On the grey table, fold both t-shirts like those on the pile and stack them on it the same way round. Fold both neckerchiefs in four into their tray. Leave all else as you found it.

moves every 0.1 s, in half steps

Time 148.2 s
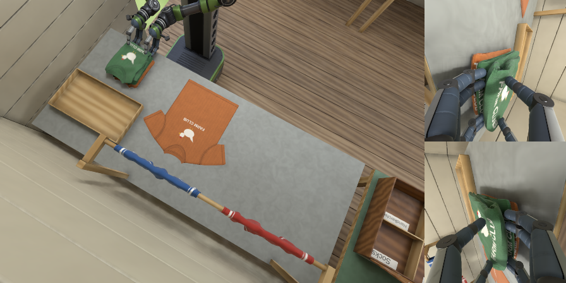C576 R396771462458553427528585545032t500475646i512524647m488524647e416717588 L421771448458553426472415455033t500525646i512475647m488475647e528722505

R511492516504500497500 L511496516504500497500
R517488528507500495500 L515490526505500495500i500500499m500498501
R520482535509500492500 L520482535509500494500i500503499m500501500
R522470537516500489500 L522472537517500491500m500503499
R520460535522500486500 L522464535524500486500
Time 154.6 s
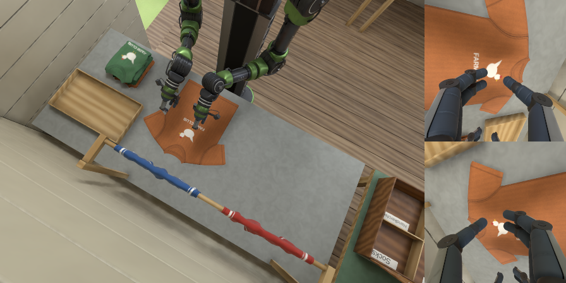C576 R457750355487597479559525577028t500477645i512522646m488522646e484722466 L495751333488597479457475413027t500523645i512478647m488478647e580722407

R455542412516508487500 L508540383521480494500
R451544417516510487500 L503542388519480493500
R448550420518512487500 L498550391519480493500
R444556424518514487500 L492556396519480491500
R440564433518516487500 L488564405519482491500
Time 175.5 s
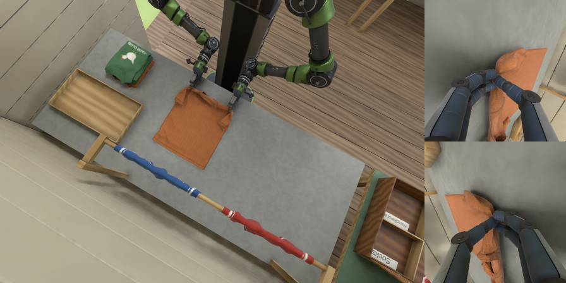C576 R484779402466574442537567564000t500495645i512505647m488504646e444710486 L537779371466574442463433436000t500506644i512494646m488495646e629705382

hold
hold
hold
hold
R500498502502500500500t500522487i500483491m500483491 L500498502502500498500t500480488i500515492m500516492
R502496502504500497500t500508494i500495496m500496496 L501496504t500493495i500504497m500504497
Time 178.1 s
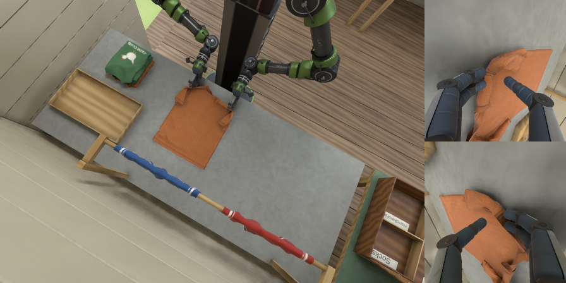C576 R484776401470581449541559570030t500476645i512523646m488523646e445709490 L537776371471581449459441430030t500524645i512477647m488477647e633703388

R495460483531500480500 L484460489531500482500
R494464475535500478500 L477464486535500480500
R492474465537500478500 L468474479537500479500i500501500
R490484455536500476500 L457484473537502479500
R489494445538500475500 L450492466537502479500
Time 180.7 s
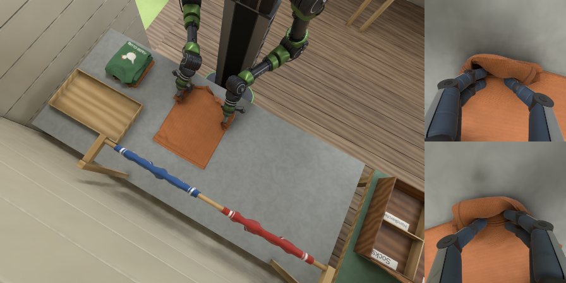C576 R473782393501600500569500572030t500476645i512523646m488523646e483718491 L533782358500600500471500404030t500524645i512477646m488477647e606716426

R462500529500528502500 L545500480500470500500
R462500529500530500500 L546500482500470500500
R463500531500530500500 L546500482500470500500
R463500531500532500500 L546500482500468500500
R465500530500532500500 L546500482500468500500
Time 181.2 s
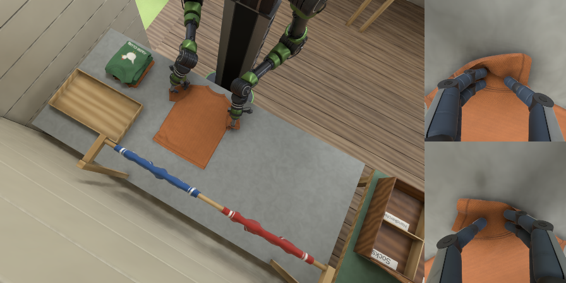C576 R466782398501600500582500557030t500476645i512523646m488523646e486717494 L542782354500600500491500400030t500524645i512477646m488477647e605716430

R464500528500532500500 L546500482500468500500
R466500528500532502500 L546500482500468498500
R466500528500532502500 L546498482500468498500
R466500528500532502500 L546498482500468498500
R466496528500532500500 L544496482500468500500
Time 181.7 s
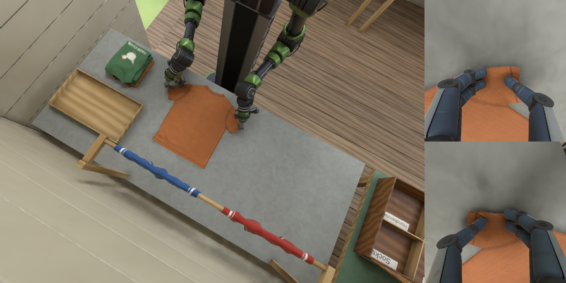C576 R459782403500600499592500538030t500476645i512523646m488523646e489716495 L550782351500600501512501401030t500524645i512477646m488477647e603715434

R466494526500532500500 L541494481500468500500
R470488523502530500500 L539488481500470500500
R471486521502528500500 L536486484500472500500
R476484516502522500500 L528484485500478498500
R482486513500518500500 L523486490500482498500
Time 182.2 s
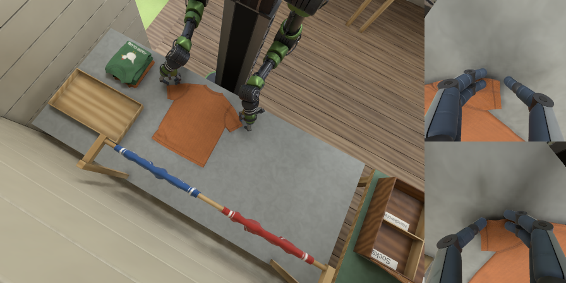C576 R454780408501600500598499521030t500476645i512523646m488523646e492716494 L557780348500600501531501405030t500524645i512477646m488477647e599715436

hold
hold
R498498502
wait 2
R503492491496504499500t500501500i500499500m500499500 L496494499499496504500t500498500i500502500m500502500
R508484478491510495500t500504499i500496499m500497499 L489488498500490510500t500495499i500504499m500504499
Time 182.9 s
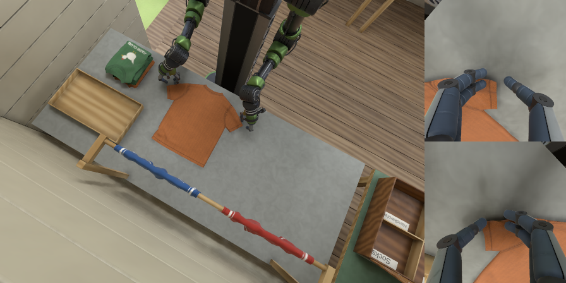C576 R453779408501600499599500517030t500477645i512523646m488523646e493716494 L558779347500600500534500406029t500524645i512478646m488478647e598716436

R514474461484518491500t500501500i500499500m500499500 L479478497499484516500t500499500i500501500m500501500
R519466446480524487500t500504499i500497499m500497499 L473472498500478522500i500499500m500499500
R521460434475528482500t500498501i500501501m500500501 L467468497499474529500t500502501
R522460425472532480500 L463466496499468533500
R523464421470534479500 L461468497500466535500
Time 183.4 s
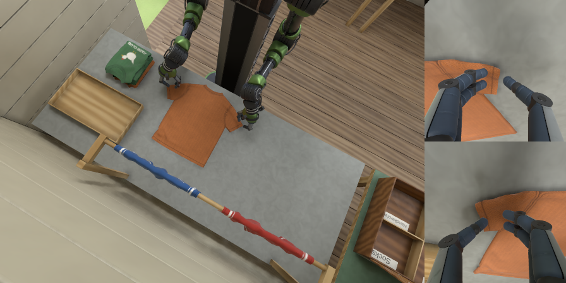C576 R456773398508599486600492503027t500478645i512522647m488522647e491718490 L553774346485599499547506412027t500523646i512478646m488478646e598716436

R522468417468536477500 L461472497500464536500
R520476415468538477500 L462476494500464536500
R518482416470540477500 L464480494502464534500
R518486416472540476500 L464482494504464534500
R516488418472540476500 L464486494504462534500
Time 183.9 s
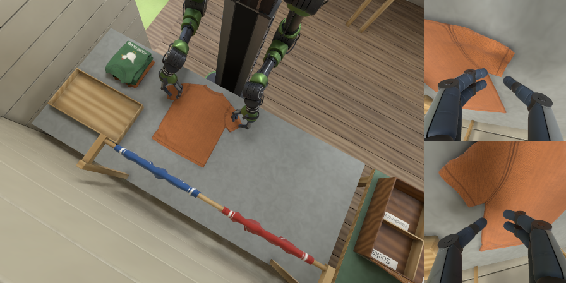C576 R460768381515592463595476481028t500477646i512522647m488522647e489720482 L545769345464593493563519425028t500523646i512478646m488478646e597716437

R514490418474538476500 L468488493506462534500
R513490421473540474500 L470488493505462532500
R509490421473540474500 L472486493505462532500
R509490423475542474500 L474486492507462531500
R507490424477542473500 L476488492507462531500
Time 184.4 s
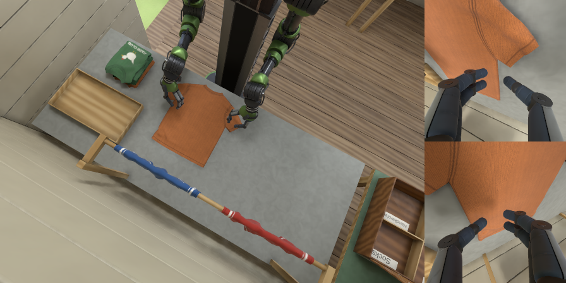C576 R463766365517581444582456463028t500477646i512522647m488522647e487721474 L539767343448584485574536444028t500523646i512478646m488478646e597716437

R505490424478542475500 L478488492509462529500
R504490426480542475500 L480488491509460529500
R504488428480542475500 L482486491509460529500
R503488433481542473500 L486482490511460529500
R501488435481542473500 L488480490511460527500
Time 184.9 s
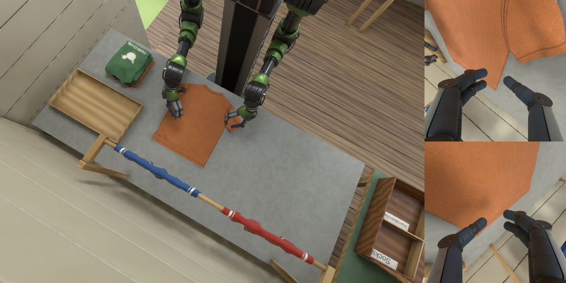C576 R463764350512569429561438450028t500477646i512522647m488522647e485722465 L535764341438574474577554467028t500523646i512478646m488478646e596715438

R501488435483542472500 L490480490513460526500
R499488437483542472500 L490480490513460526500
R500488439485542472500 L492480491513460526500
R498488443485544470500 L495480493514460524500
R498486443487544472500 L497482492514460524500
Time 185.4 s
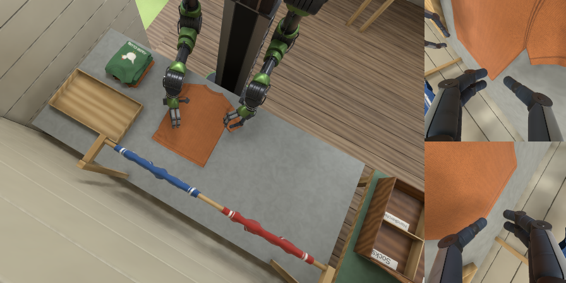C576 R463762338502560420532424444028t500477646i512522647m488522647e483722457 L533760338434565463572568492028t500523646i512478646m488478646e595715438

R499484447489544471500 L499484492516460522500
R499484447491542471500 L501486492516460522500
R498486452491544469500 L503488493516460522500
R498490454493544469500 L503490495516460522500
R499492458493542471500 L506494497516462520500
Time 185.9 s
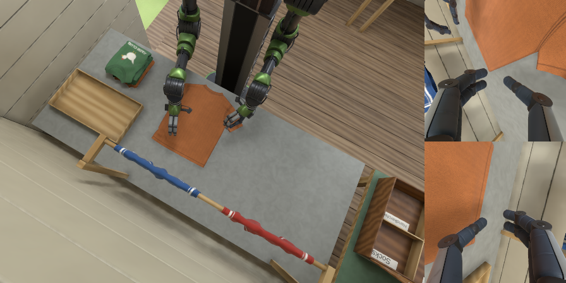C576 R462760327489555417500417445028t500477646i512522647m488522647e482721449 L533758336437560452560578518028t500523646i512478646m488478646e595716438

R501494471496530478500 L504496499513472514500
R501496484
hold
hold
hold
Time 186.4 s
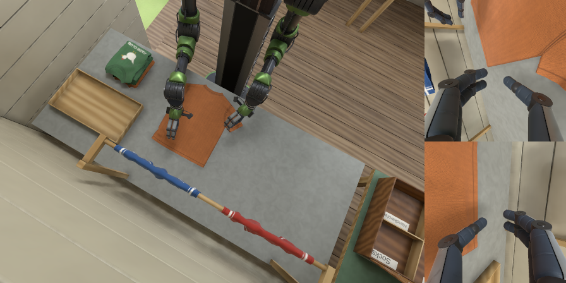C576 R462759324484555418485417447028t500477646i512522647m488522647e481721445 L533757336439559447553580529028t500523646i512478646m488478646e595715438

hold
R500498490499514492500 L504498501507488505500
R502498477499526482500 L506498501512476510500
R503500467498538474500 L508498501517466515500
R504500467497542470500 L508498501519462517500
R507500468499544470500 L510500500521460517500
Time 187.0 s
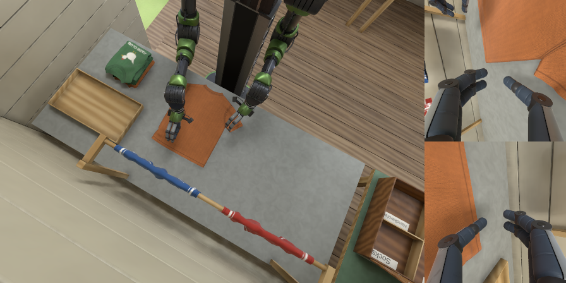C576 R462759319477557421468419451028t500477646i512522647m488522647e481720440 L534757336443559443542580542028t500523646i512478646m488478646e594715438

R509500470501544469500 L511500502521460515500
R511504472503544469500 L511502504521462515500
R514508473503542469500 L514504508522462512500
R516510475504542467500 L514506510522462512500
R518512477504542467500 L514508512524462512500
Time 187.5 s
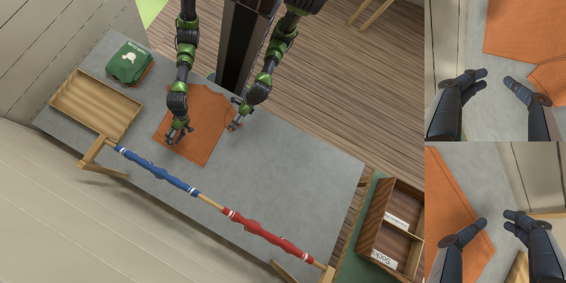C576 R464761314467563430440429464028t500477646i512522647m488522647e481718432 L537758336453563438521576561028t500523646i512478646m488478646e594716439

R521512478507542468500 L515510514524462512500
R523512482507542468500 L515510516524462512500
R526512485509542468500 L515510518526464510500
R530514487511542468500 L514512520526464508500
R533514488511542468500 L514512522528464507500
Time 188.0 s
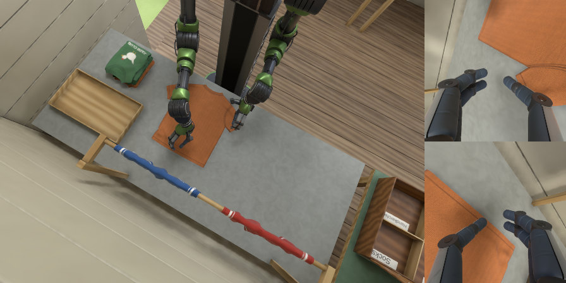C576 R468764310464574443418446481028t500477646i512522647m488522647e481715425 L540760339464570439499565576028t500523646i512478646m488478646e593715439

R534514488513542467500 L514514524528464507500
R536514488513540467500 L515514526528464507500
R540514487515540467500 L515514528527466505500
R545514490517540469500 L513514530527466504500
R548512494517540469500 L514514532529468503500
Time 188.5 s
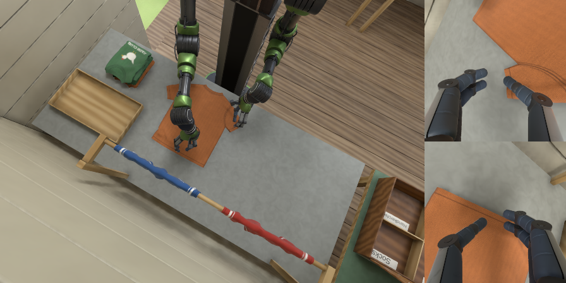C576 R476767308468586460406465501028t500477646i512522647m488522647e482711417 L543763343474580445477550584028t500523646i512478646m488478646e592715439

R552510495517538469500 L514514534529468503500
R554510497519538466500 L514512534529468503500
R556504496519538468500 L512512536531468503500
R557502498521538468500 L513510538531470501500
R560498498523536468500 L511510541530470499500
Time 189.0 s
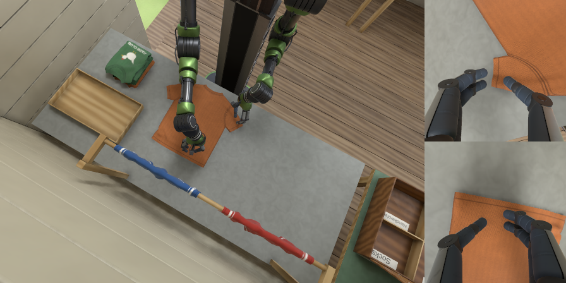C576 R486769307479595479404484523028t500477646i512522647m488522647e483707409 L545766350483589457459533585028t500523646i512478646m488478646e592715440

R561498500523536468500 L511508543530472499500
R561496500523534470500 L511508541530474497500
R557496502522532472500 L511508539528476499500
R549496502516526477500 L508506533522480498500
R539496501513520484500 L507504527518484499500
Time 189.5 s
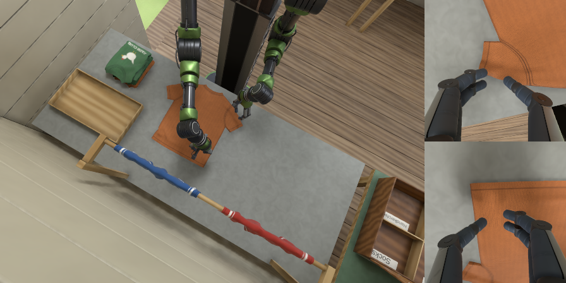C576 R498769307495600497410497543028t500477646i512522647m488522647e484702402 L548768357490596473444517581028t500523646i512478646m488478646e591715440

R527496504508512488500
hold
L501498506502498500500
hold
hold
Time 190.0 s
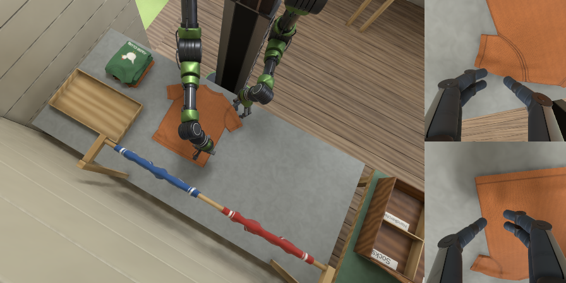C576 R501769307500600501412500547028t500477646i512522647m488522647e485701401 L548768360492597477441514579028t500523646i512478646m488478646e591715440

R498500502
hold
hold
L498500502
R498498502
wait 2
B501500500
B508502500
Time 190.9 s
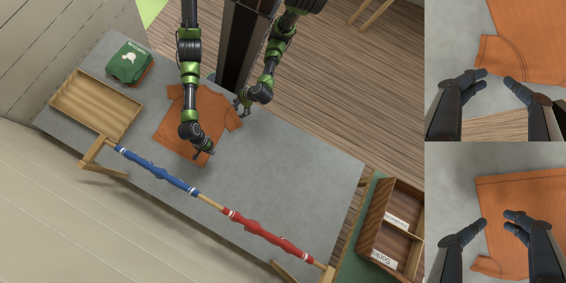C576 R501769307500600500412500547028t500477646i512522647m488522647e485700401 L548768359492597477441514579028t500523646i512478646m488478646e591715440

B521505500
B532509500
R497504492 B535509500
B527507500
hold
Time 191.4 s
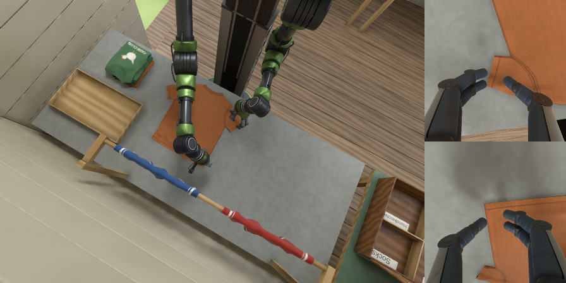C576 R497770291500600501412499547028t500477646i512522647m488522647e481700388 L544769343492597478441513580028t500523646i512478646m488478646e587715427

hold
hold
hold
hold
hold
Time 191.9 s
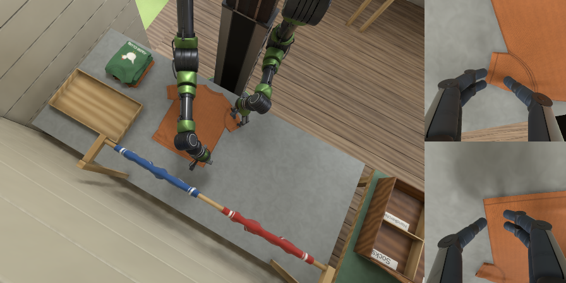C576 R498768295500600500412500547028t500477646i512522647m488522647e481701388 L545768347492597477441514579028t500523646i512478646m488478646e587715427

hold
hold
hold
hold
hold
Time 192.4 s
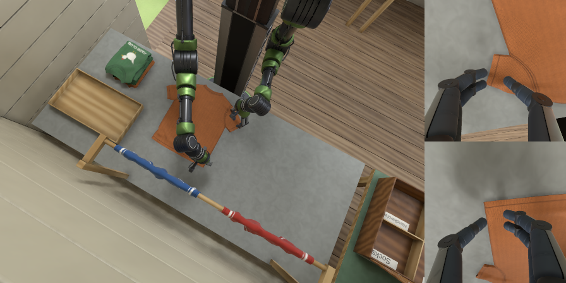C576 R497769294500600500412500547028t500477646i512522647m488522647e481701388 L544768346492597477441514579028t500523646i512478646m488478646e587715427

hold
hold
R500508502 L500508502504500497500
R501516506 L501516506510502496500
R502528510 L502528510515502493500
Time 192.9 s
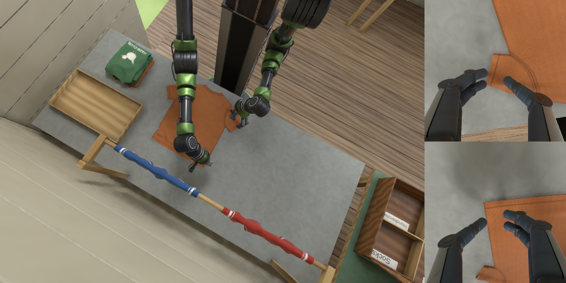C576 R497770294500600501412500547028t500477646i512522647m488522647e481701387 L544769346492597479441513580028t500523646i512478646m488478646e587716426

R502538510 L502540510521502492500
R502548510 L501548508525502490500
R501550506 L503552504527502489500
R501546506 L500546502523502492500
R501536504 L500536502517500493500
